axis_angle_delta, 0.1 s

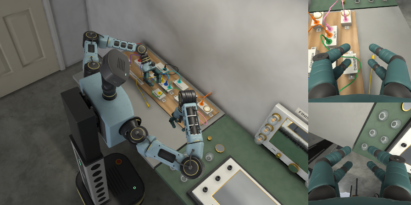R 316 -237 301, 0 0 -100, 58 -82 0, 31, tips 19 -24 131, 19 24 131, -19 24 131, -19 -24 131. L 436 165 162, 2 -76 -65, -100 -2 -1, 36, tips 19 26 131, 19 -26 131, -19 -27 131, -19 26 131. Base. Camera -298 -793 1500, 38 49 -79, 84 -54 7

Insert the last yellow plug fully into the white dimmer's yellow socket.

right position: 0.0 0.0 0.0; index: 0.0 0.0 0.0; middle: 0.0 0.0 0.0; ring: 0.0 0.0 0.0
left position: -4.4 -0.4 -3.7; rotation: -0.85 0.08 -0.52 11.0; gripper: 3.6; thumb: 0.0 0.1 0.0; index: 0.0 0.0 0.0; middle: 0.0 0.0 0.0; ring: 0.0 0.0 0.0
base: 0.0 0.0 0.0
